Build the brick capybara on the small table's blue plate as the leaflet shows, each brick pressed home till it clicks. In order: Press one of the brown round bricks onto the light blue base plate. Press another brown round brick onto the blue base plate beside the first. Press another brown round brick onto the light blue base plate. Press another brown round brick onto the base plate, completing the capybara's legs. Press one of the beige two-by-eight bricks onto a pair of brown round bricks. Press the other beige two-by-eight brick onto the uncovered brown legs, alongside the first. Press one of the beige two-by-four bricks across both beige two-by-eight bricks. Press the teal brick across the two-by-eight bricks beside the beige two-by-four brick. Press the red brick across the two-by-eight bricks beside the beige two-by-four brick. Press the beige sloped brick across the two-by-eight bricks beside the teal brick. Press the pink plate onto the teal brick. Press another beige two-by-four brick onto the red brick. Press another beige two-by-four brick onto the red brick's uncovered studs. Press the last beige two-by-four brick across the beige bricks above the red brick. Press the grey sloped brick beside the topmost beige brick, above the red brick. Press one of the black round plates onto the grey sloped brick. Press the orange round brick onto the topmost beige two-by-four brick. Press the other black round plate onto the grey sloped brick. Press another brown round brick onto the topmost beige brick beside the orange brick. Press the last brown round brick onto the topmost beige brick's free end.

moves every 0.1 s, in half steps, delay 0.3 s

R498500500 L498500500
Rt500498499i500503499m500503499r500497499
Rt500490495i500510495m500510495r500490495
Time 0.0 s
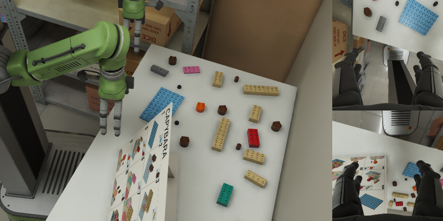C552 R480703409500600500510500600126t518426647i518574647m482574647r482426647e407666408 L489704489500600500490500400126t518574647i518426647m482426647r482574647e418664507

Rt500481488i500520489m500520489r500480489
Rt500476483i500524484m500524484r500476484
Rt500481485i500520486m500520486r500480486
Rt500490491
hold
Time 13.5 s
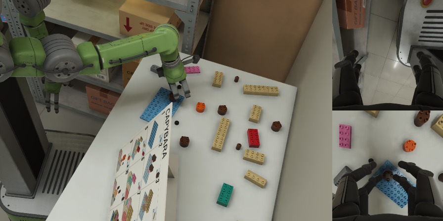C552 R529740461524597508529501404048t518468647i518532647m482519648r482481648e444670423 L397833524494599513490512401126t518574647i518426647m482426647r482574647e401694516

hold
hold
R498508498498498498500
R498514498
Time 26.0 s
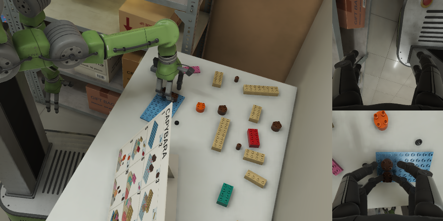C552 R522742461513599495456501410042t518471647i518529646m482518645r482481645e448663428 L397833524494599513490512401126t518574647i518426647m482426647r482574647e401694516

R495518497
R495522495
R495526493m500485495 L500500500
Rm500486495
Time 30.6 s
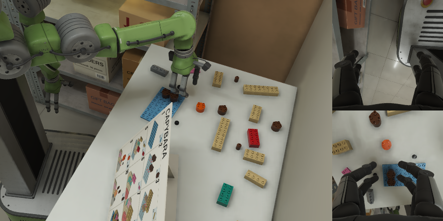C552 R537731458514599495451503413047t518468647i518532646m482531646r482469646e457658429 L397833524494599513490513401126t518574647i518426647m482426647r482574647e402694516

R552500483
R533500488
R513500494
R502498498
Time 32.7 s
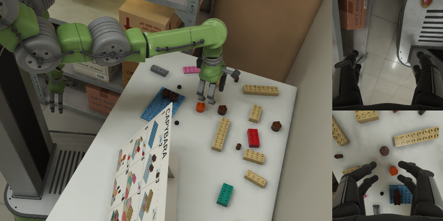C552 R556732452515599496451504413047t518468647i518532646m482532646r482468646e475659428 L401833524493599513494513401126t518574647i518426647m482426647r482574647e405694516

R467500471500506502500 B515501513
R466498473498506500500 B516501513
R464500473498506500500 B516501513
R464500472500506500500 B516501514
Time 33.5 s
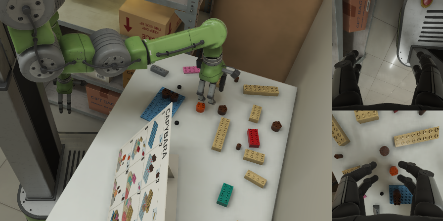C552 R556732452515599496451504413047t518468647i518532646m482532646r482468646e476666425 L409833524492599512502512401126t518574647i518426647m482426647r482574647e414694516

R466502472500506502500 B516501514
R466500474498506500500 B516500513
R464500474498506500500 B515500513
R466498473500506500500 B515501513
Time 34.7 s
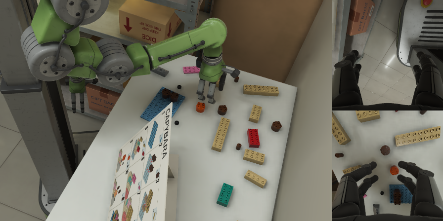C552 R556732453515599496452504413047t518468647i518532646m482532646r482468646e477671422 L422833525491599511514512402126t518574647i518426647m482426647r482574647e427694518

R487500489 B506500505
R489500491500502502500 B505501504
R491498491 B504501503
R492498495500502500500 B503500503
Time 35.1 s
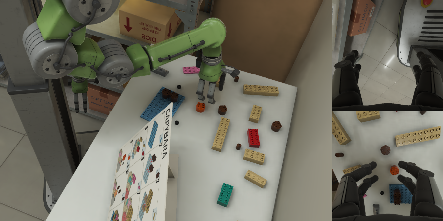C552 R556732453515599496452504412047t518468647i518532646m482532646r482468646e478671421 L424833525490599511516513402126t518574647i518426647m482426647r482574647e430694518

hold
R498500498
hold
hold
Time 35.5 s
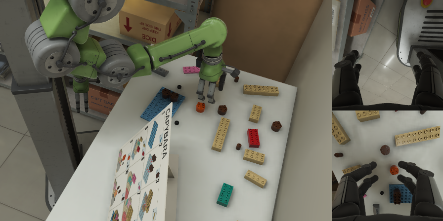C552 R556732453515599496452503413047t518468647i518532646m482532646r482468646e478671421 L425833526490599511517512402126t518574647i518426647m482426647r482574647e431694519

hold
hold
R509492495500502500500t500502500i500498500m500498500r500502500
R519486490498506498500t500507498i500490498m500490498r500510498
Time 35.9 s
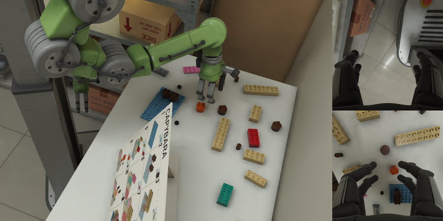C552 R556732453515599496451503413047t518468647i518532646m482532646r482468646e478671421 L425833525490599511517513402126t518574647i518426647m482426647r482574647e431694519

R534490484494518495500t500502500i500498500m500498500r500502500
R547498479492532495500t500508498i500490498m500490498r500510498
R553506478491538493500t500498501i500503501m500503501r500497501
R551512477491536493500
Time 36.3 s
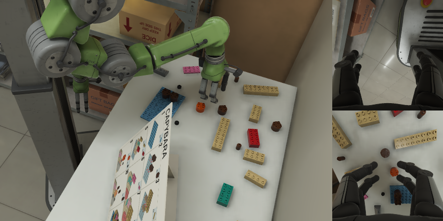C552 R559730451516599494448503415039t518472646i518527646m482527646r482473646e479670421 L425833525490599511517513402126t518574647i518426647m482426647r482574647e431694519

R534516484492526495500
R515516494494518497500
R504510498
R500502500498502498500
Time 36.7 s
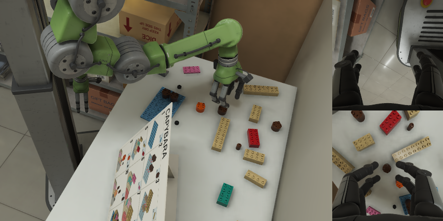C552 R570732446517597483428501431040t518472646i518528646m482528646r482473646e488671425 L425833525490599511517513402126t518574647i518426647m482426647r482574647e431694519

hold
hold
R496508498502510500500
R494516495504520502500
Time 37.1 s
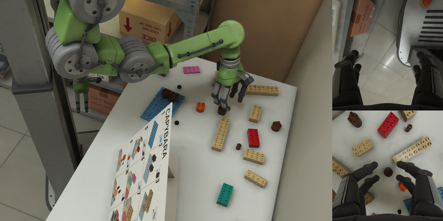C552 R571734446517597480424500435042t518471647i518529646m482529646r482471646e491672426 L425833525490599511517513402126t518574647i518426647m482426647r482574647e431694519

R496520496506528505500
R496520496506532505500
R494522495506534503500
R494522495508534503500
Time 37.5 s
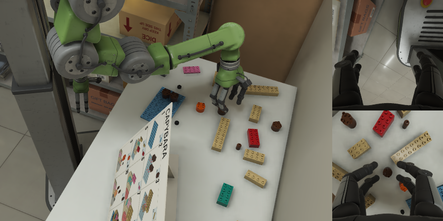C552 R570736445514597480418500443042t518471647i518529646m482529646r482471646e491672426 L425833525490599511517513402126t518574647i518426647m482426647r482574647e431694519

R496522498508534503500
R496522498508534501500
R496520496506530501500
R496516498506526501500
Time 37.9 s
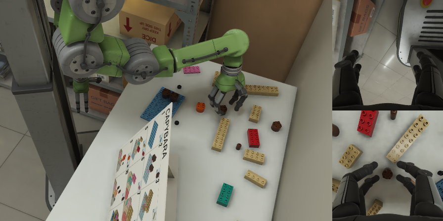C552 R569742445506598483406500466042t518471647i518529646m482529646r482471646e494674427 L425833526490599511517513402126t518574647i518426647m482426647r482574647e431694519

R498508500504516500500
hold
hold
Rm500491500r500509500
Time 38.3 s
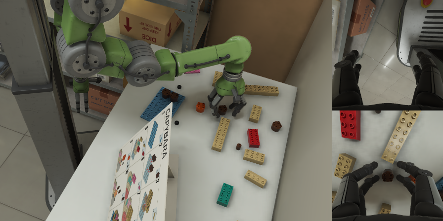C552 R569745445502599486401500486042t518471647i518529646m482529646r482471646e496675426 L425833525490599511517513402126t518574647i518426647m482426647r482574647e431694519

R500500498m500487498r500513498
Rm500484496r500516496
Rm500485495r500515495
Rm500485494r500515494
Rm500485494r500515494
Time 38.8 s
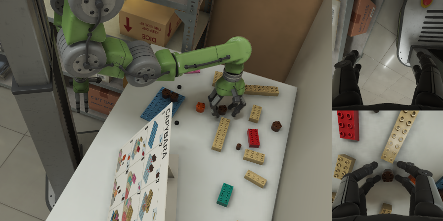C552 R569746445502599487401500488042t518471647i518529646m482523646r482477646e496676426 L425833525490599511517513402126t518574647i518426647m482426647r482574647e431694519

Rr500515494
hold
hold
R498484500
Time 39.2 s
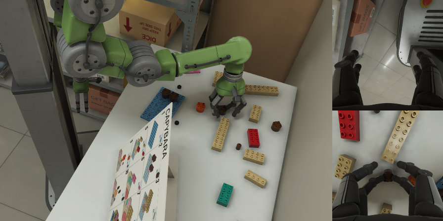C552 R569746444502599487401500488042t518471647i518529646m482518645r482483644e496676426 L425833525490599511517513402126t518574647i518426647m482426647r482574647e431694519

R494464499500502500500
R474448499500510500500
R448444496500518500500
R420456495500526500500
R402474493500530502500
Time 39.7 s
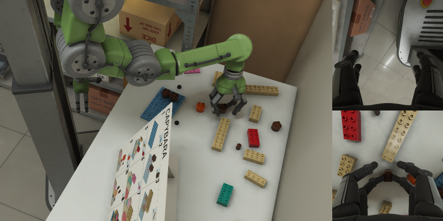C552 R568742445502599487401500489042t518471647i518529646m482518645r482483644e495675426 L425833525490599511517513402126t518574647i518426647m482426647r482574647e431694519

R396488493500532502500
R394494495500532502500
R394498495498532502500e422490463
R396502495498534502500
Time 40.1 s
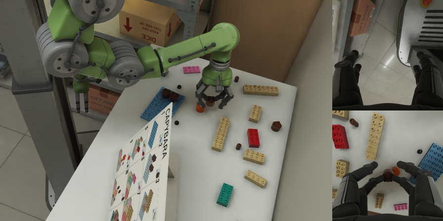C552 R556733444500599487400501503042t518471647i518529646m482518645r482483644e482673422 L425833526490599511517513402126t518574647i518426647m482426647r482574647e431694519

R402508493500532502500
R412516494502528502500e442520459
R440524496500522502500e463530472
R470528497500514502500e483522486 Le502500500
